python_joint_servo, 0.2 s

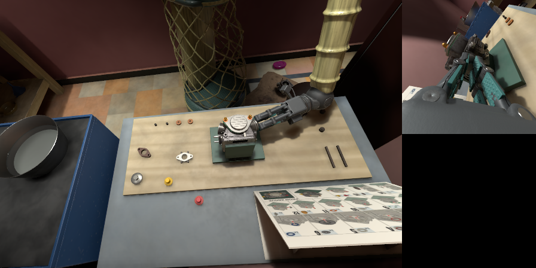R joints 102 -6 -14 85 -59 -85 53, 663 -491 103, -43 -90 0, -23 11 -97, 12. Torso joints 743. Camera 785 -843 670, -39 29 -87, 74 67 -10
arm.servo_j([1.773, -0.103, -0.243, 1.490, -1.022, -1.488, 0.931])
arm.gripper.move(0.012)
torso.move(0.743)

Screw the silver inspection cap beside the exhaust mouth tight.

arm.servo_j([1.775, -0.105, -0.244, 1.496, -1.028, -1.482, 0.934])
arm.gripper.move(0.025)
